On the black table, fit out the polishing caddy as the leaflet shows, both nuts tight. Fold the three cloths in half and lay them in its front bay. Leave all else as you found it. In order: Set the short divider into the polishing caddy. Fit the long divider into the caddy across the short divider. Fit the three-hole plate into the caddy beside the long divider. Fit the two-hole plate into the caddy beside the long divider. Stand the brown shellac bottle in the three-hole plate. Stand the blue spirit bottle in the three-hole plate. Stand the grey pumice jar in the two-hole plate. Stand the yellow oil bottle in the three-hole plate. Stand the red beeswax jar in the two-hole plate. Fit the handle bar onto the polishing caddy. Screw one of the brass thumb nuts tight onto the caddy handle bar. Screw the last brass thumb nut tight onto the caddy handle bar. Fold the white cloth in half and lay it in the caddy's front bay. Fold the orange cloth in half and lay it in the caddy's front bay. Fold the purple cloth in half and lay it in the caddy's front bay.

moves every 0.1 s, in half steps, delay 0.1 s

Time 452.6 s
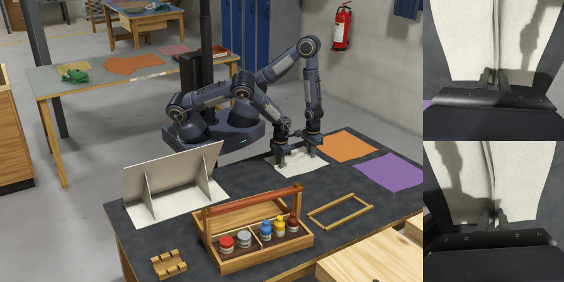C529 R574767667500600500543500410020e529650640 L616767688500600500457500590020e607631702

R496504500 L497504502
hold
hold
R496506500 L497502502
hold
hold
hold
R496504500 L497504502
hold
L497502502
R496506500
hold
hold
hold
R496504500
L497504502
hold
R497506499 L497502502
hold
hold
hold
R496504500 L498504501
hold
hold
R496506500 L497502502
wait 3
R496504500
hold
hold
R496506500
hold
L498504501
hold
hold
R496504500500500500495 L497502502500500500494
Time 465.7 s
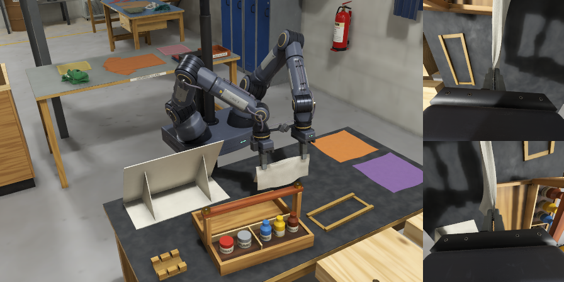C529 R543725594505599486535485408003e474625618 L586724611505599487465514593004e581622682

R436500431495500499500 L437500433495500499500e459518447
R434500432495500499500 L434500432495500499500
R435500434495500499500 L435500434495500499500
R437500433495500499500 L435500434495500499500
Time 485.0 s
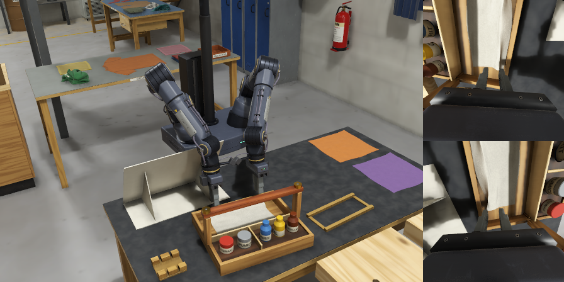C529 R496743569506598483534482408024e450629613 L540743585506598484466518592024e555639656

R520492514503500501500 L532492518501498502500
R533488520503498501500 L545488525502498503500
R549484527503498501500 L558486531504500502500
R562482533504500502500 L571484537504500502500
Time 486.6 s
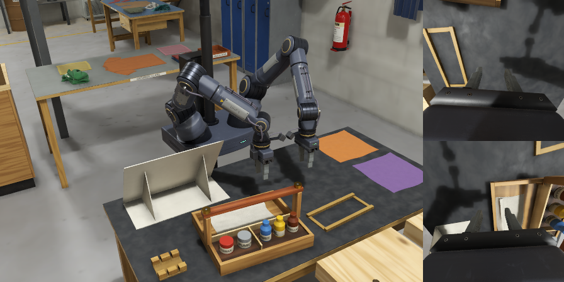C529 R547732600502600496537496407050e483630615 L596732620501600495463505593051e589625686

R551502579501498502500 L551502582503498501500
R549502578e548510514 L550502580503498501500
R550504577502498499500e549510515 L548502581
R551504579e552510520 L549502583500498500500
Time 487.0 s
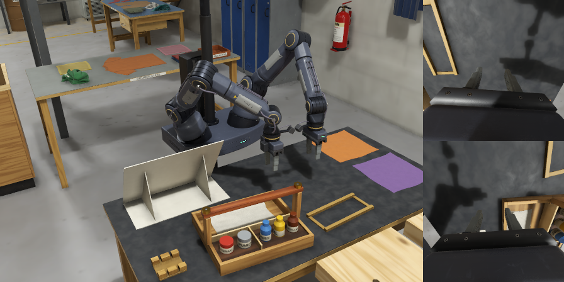C529 R559733617501600496538497408050e494631619 L607733637501600496461504592051e594621697

R550502580502498499500e553510527 L548504581502498499500
R549502578 L548504581503498501500
R549502575503498501500 L548502581
R549502578 L548502581502498499500
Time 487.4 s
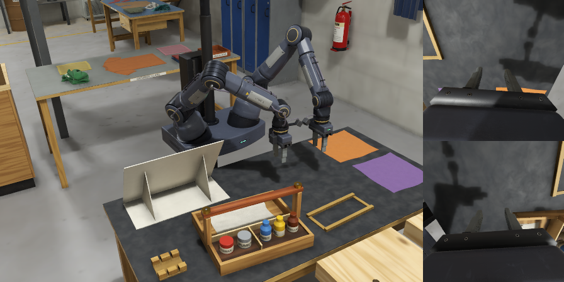C529 R570733633501600497540497408050e505633626 L618734654500600497460503592051e596620708

R550502580502498499500 L548502581502498499500
R549502578 L548502581503498501500
R548502576502498499500 L547502579
R549502578 L548502581500498500500
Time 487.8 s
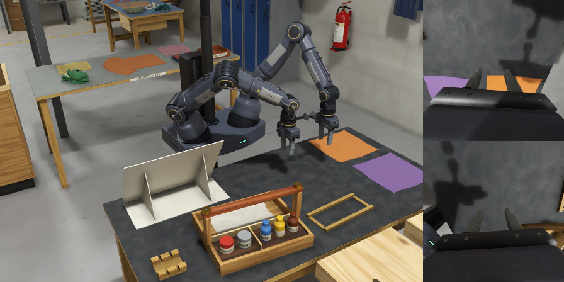C529 R581734649501600498541498409050e516637634 L628735671500600498459501591051e598619717

R550502577500498500500 L548502581500498500500
R550502577501498502500 L548502581503498501500
R545502571503498501500 L544502574503498501500
R542502566502498499500 L541502569502498499500
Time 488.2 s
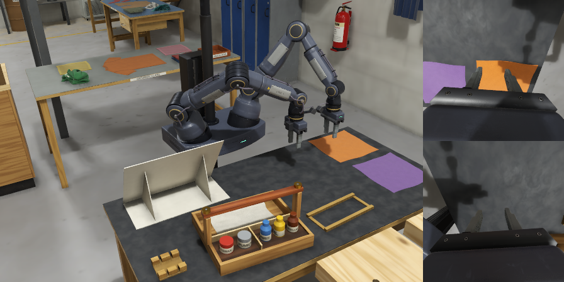C529 R592735665499600499542500409050e526642645 L639736687499600499458501591051e599620724

R533500555 L532502558
R526500543 L524500544
R516500528502498499500 L516500530
R507500517 L507498517
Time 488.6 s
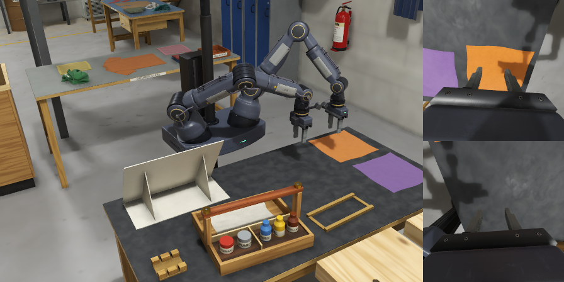C529 R599736676500600500543500410050e531646652 L646737699500600499457500590051e600620727

R502498508 L501498506
L499498503500498500500
hold
hold
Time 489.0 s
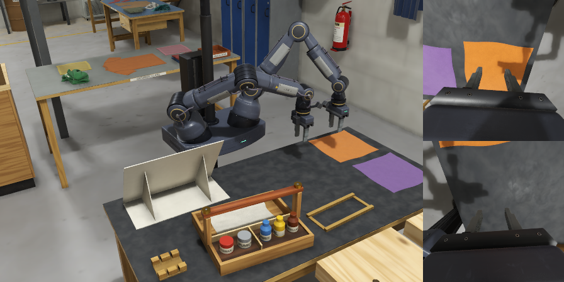C529 R600736678500600500543500410050e532647652 L647737700499600499457500590051e600621727

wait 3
R495500499 L495498499
L492498498
L495496499
hold
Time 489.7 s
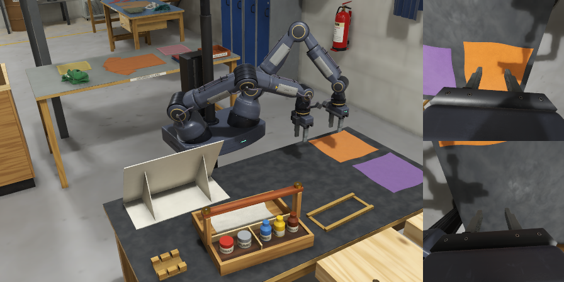C529 R600736677500600500543500410050e532647652 L646737700499600499457500590051e600620727

L498498501
hold
B500505500
B500516500
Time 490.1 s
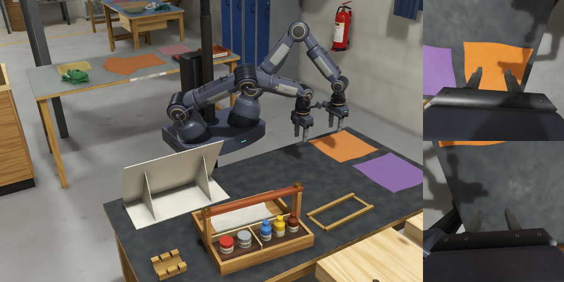C529 R600736677500600500543500410050e532647652 L647737700499600499457500590051e600620727

B500531500
R502500503 B500544500
B500553500
B500557500
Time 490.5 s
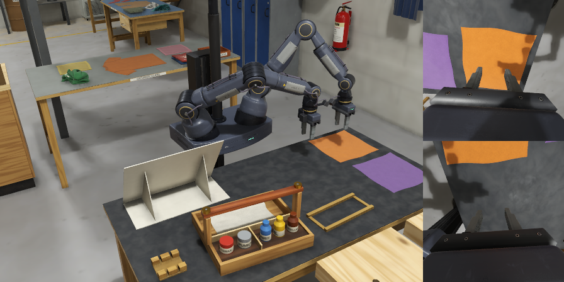C529 R612736684500600500543500410050e542647658 L659737707499600499457500590051e610621733

B500558500
B500555500
B500549500
B500537500
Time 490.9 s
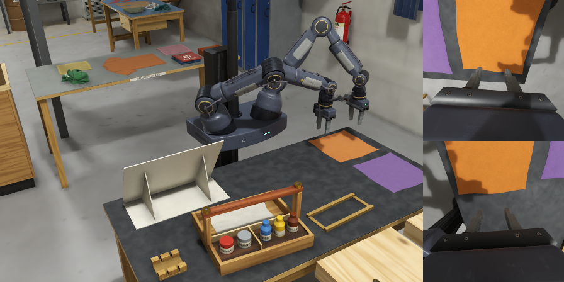C529 R635736698500600500543500410050e566646672 L681737720499600499457500590051e635620748

B500523500
hold
hold
hold
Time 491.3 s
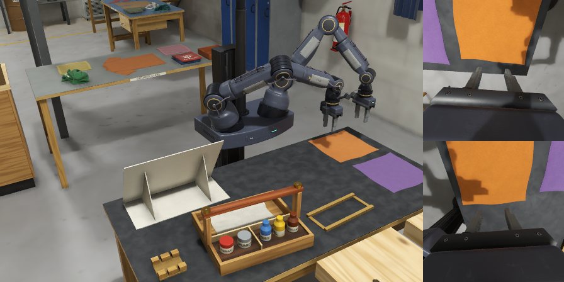C529 R639736700500600500543500410050e571646675 L686736723499600499457500590051e639620751

hold
hold
hold
hold
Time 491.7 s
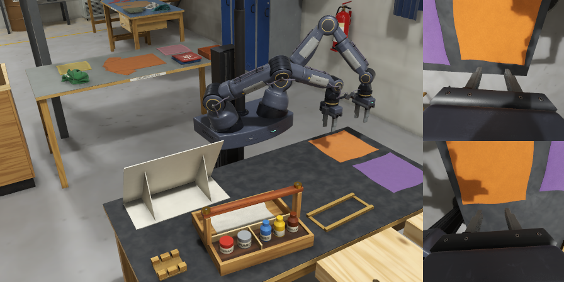C529 R639736700500600500543500410050e571647675 L686737723499600499457500590051e640620751

hold
R498504501 L498504501
R497514502 L498512501
R496528500 L497526502
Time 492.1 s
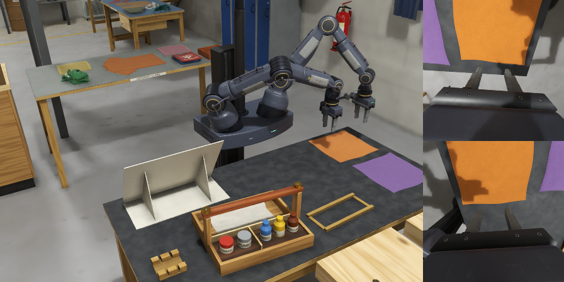C529 R639736700500600500543500410050e571647675 L686737723499600499457500590051e640621751

R496540500 L497538502
R496554500 L498552501
R496566500 L498564501502500499500
R496572500 L497568502
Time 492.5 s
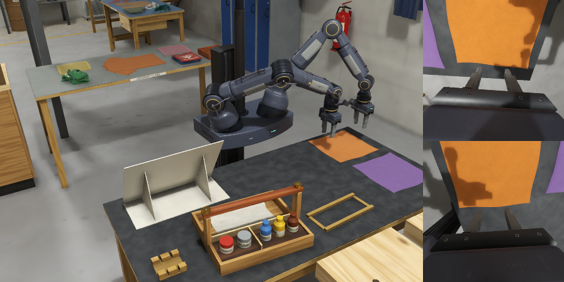C529 R639746701500600500543500410050e573650675 L686747723499600499457500590051e645625749

R496566500 L497564499
R496556500 L498554501
R497544499 L498540501
R498532501 L497530502
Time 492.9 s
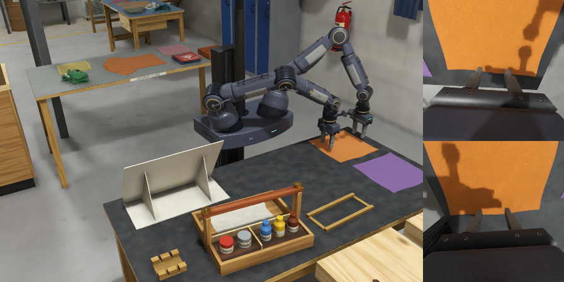C529 R639760700500600500543500410050e577658676 L686760723499600500456500590051e652633745

R498522501 L496522500
R498514501 L497514499
R498508501 L498506501
L498502501
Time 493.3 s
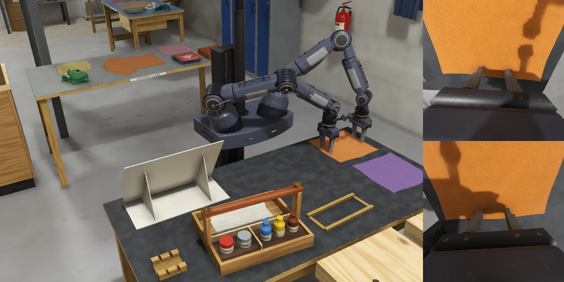C529 R639765700500600500543500410050e578662676 L686765723500600500457500590051e655637743

R497500502
hold
hold
R497498499
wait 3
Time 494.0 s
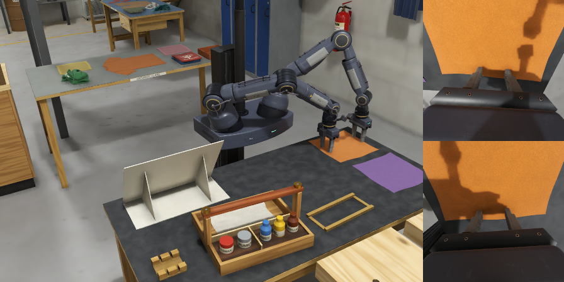C529 R639765700500600500543500410050e578662676 L686765723500600500457500590051e655637743

R498500501 L498500501
R498504501 L498502501
R498506501 L497504502
R498506501 L496504500
R498504501 L496504500
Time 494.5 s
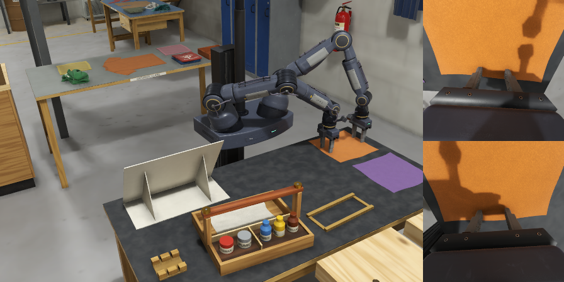C529 R639766701500600500543500410050e578663677 L686766723500600500457500590051e656637743

R497506499 L498504501
R497506499 L498502501
R497508499 L498504501
hold
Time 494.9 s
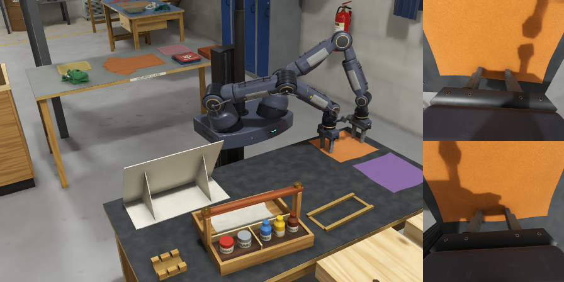C529 R639767701500600500543500410050e579663677 L686767723500600500457500590051e656638743

R497506499
R497506499500500500495 L498502501500500500493
hold
R496504500
L498502501500500500504
hold
R497504499500500500497
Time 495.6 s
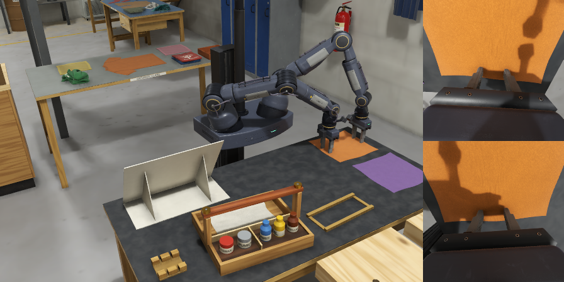C529 R639767701500600500543500410046e579663677 L686767723500600500457500590044e656638743

hold
hold
R496506500
hold
hold
R496504500 L498504501
hold
L498502501
R496506500
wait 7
R496504500
hold
R496506500
hold
hold
hold
hold
hold
L498504501
hold
L498502501
hold
hold
hold
hold
R496504500
hold
R496506500
hold
hold
hold
L498504501
hold
L498502501
hold
hold
hold
hold
R496504500500500500495 L498504501500500500493
hold
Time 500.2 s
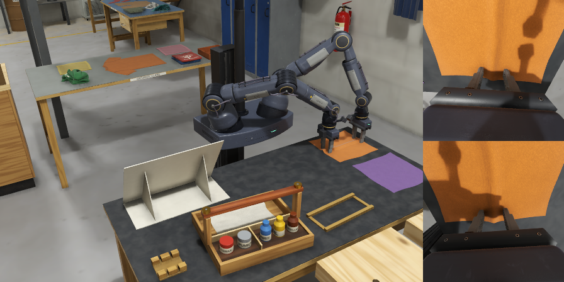C529 R639767700500600500543500410043e579663677 L686767723500600500457500590045e656638743

R497506499 L498502501
hold
R496506500
hold
R496506500500500500495 L497502502500500500494
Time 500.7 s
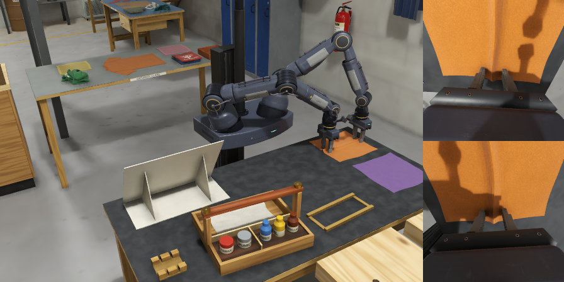C529 R639767700500600500543500410038e579663677 L686767723500600500457500590038e656638743

hold
R496504500500500500497 L497504502
hold
R496506500500500500496 L497502502500500500494
